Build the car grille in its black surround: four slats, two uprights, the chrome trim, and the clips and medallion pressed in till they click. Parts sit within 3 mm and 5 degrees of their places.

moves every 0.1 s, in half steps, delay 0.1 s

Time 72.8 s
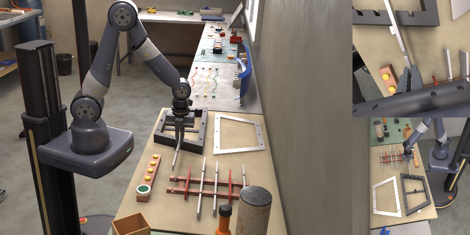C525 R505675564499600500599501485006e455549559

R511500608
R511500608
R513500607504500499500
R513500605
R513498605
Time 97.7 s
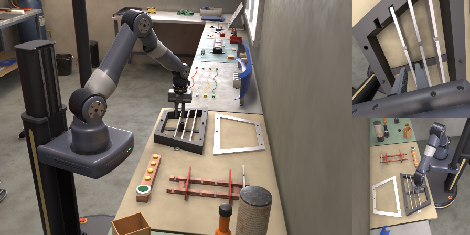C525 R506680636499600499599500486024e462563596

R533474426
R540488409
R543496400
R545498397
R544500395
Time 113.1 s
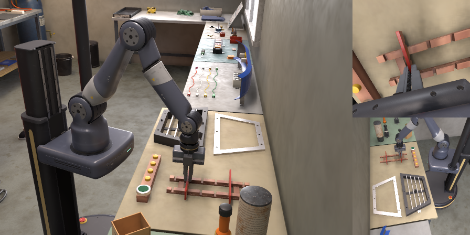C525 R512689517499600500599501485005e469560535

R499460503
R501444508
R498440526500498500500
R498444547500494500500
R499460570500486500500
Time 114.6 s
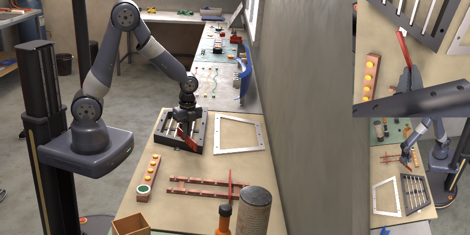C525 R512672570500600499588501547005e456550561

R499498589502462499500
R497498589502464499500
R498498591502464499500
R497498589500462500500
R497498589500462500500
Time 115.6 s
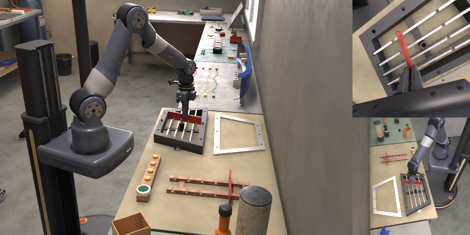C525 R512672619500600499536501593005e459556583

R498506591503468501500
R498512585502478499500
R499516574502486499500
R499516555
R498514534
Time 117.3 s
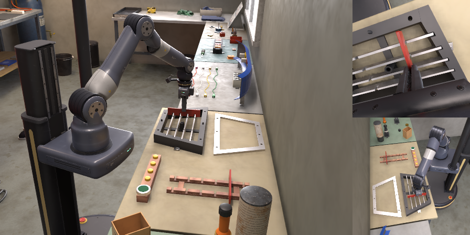C525 R512678647500600499515501599005e464567601

R499514498
R499516498
R499518498
R499520498
R499518498
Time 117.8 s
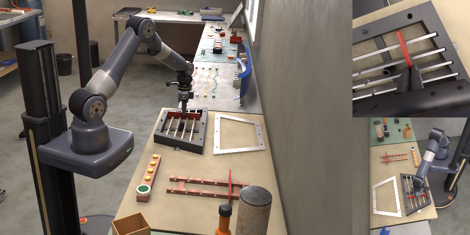C525 R512683646500600499515501599005e465569602

R497514499
R497510499
R499506498
R499502498
hold
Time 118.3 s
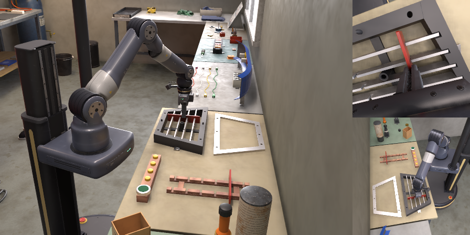C525 R512687646500600499515501599005e466571603

hold
R499500498500500500511
hold
hold
hold
R497492499
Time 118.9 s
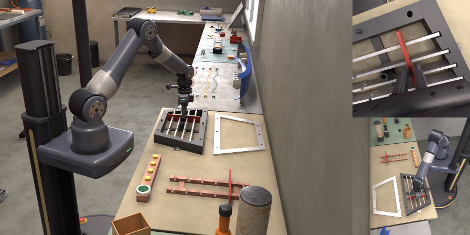C525 R512687646500600499515501599016e467571603

R497482499
R500466494500500500510
R505454484
R511454461502506499500
R517466434500514500500
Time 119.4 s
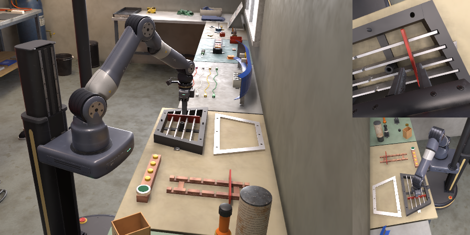C525 R513679644500600499515501599026e465568601

R523480415500524500500
R526492405500532500500
R528498398500536500500
R529500400500538500500
R528500398500538500500
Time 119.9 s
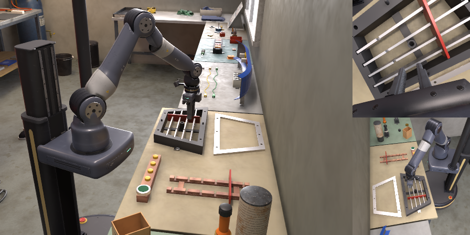C525 R519676620500600500541500591026e465561588

R526498399500538500500
R527498401498538501500
R528500398497538499500
R527500401499538498500
R526498399500538500500
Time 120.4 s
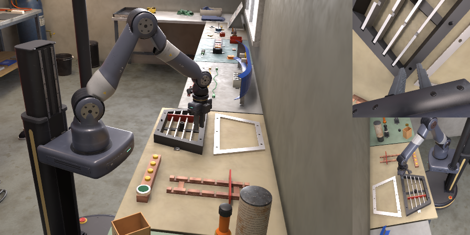C525 R527676592500600500571500570026e469559575

R526498399500538500500
R527500401498538501500
R527500401498538501500
R526498399499538498500
R526498399499538498500
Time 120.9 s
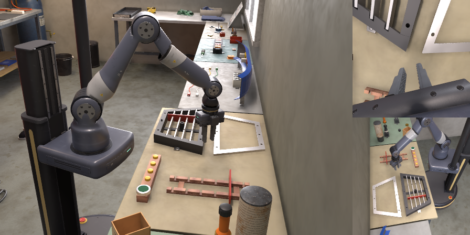C525 R535676565499600500592501540026e473560562

R526498399500538500500
R527500401498538501500
R526500399497538499500
R526500399499536498500
R526500397500536500500
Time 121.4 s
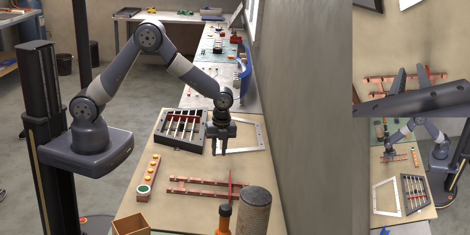C525 R542676538499600500600501505026e477564549

R525504402500530500500
R522510413500518500500
R517512429497508499500
R511512450
R507510470500500500500
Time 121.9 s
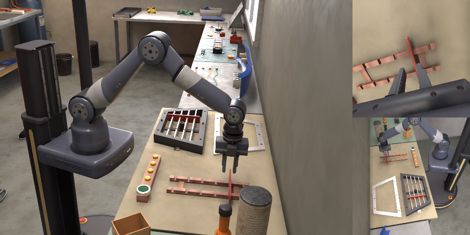C525 R549679515499600500599501485026e483571536

R503506484500500500500
R500502494
hold
hold
hold
R498506501
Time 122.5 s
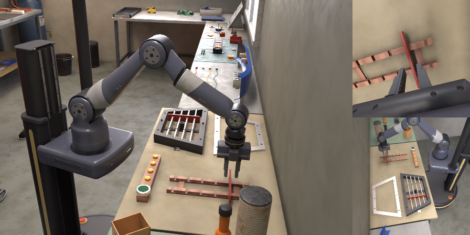C525 R550680512499600500599501485026e484574534

R498516501
R498528501
R498534501
R498530501
R497520499
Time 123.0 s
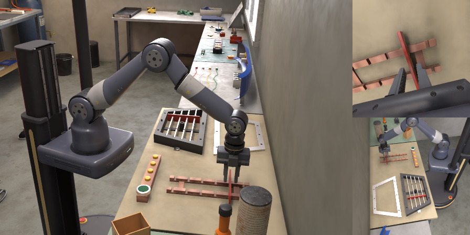C525 R550687512499600500599501485026e486576533

R497510499
hold
hold
R498498501500500500474
hold
hold
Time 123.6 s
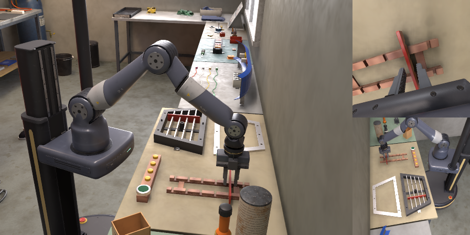C525 R550689512499600500599501485026e487578533

hold
hold
hold
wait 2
R498488501
R498476501
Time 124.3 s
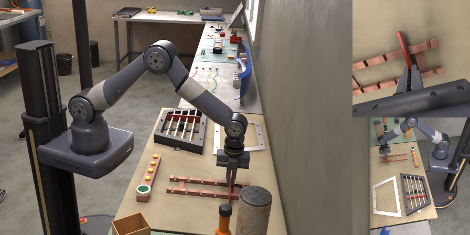C525 R550689512499600500599501485005e487578533

R496458501
R496444506
R488440523500498500500
R482444542500494500500
R473460559500484500500
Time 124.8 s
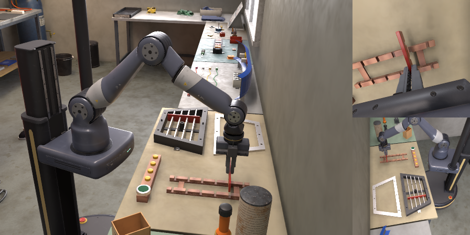C525 R548676515499600500599501487005e483571536

R468476569500474500500
R467490574500468500500
R468496571502464499500
R468498569502464499500
R468498569500464500500
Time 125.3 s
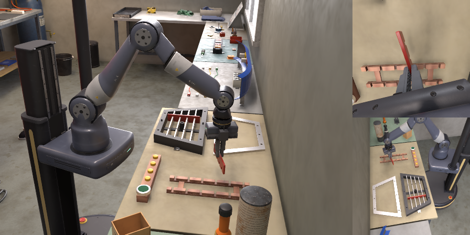C525 R540672534500600500599500514005e475562545

R468498571501464502500
R470498571501464502500
R470498569500464500500
R470498569502464499500
R468498569502464499500
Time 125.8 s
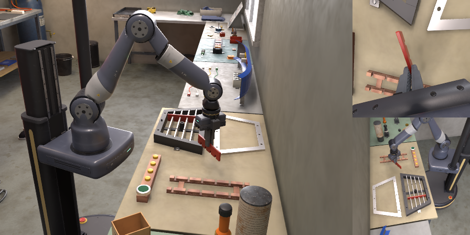C525 R532672553500600499588501547005e470557554

R468498569500464500500
R470498569500464500500
R470498569500464500500
R470498569502464499500
R468498569502464499500
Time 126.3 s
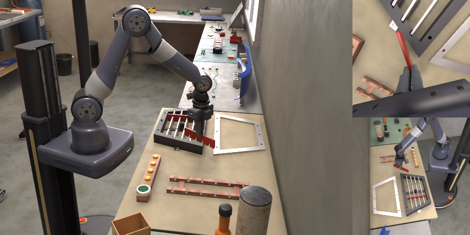C525 R524672573500600499567501574005e465554563

R470498569501464502500
R468498569501464502500
R470500569500464500500
R470500569502464499500
R468502571502464499500
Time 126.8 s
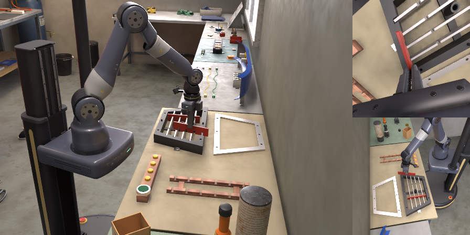C525 R516672592500600499538501592005e461553571

R468504571500466500500
R468512569500474500500
R472516562503484501500
R477516547
R487512531
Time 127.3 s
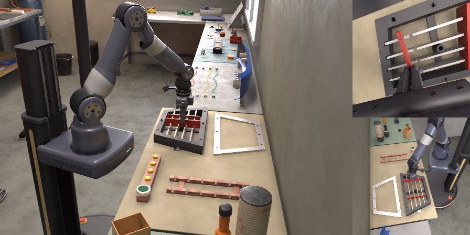C525 R508675610500600500515500599005e459554580

R493508517500500500500
R494504508
hold
hold
hold
R499506498
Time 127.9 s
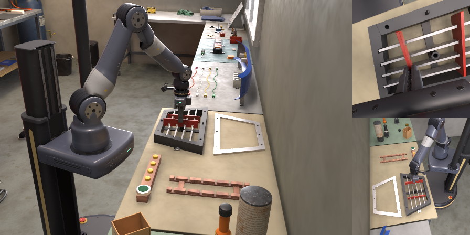C525 R507677614500600500515500599005e459556583

R499512498
R499514498
R499514498
R497514499
R498514501
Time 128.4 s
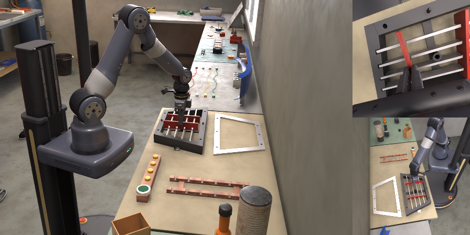C525 R507680614500600500515500599005e461557584

R500518500
R499520498
R499518498
R499516498
R497510499
